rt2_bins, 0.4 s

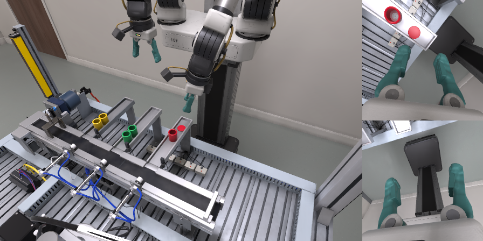R 394 -82 1144, 0 0 -100, 0 -100 0, 72. L 460 104 1062, 5 -26 -96, -92 -38 5, 35. Camera 907 331 1468, -63 -36 -69, -47 88 -3

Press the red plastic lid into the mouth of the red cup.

0 128 128 128 128 128 128 0 141 116 104 120 117 71 130
